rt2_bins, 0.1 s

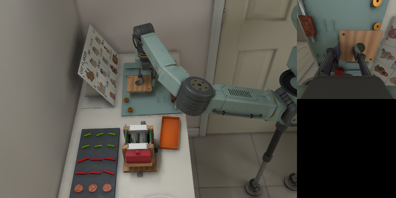R 671 -359 827, 1 -1 -100, 99 -15 1, 35. Camera 781 599 1728, -8 -68 -73, -98 17 -5

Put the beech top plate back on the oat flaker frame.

0 130 144 138 128 129 127 200
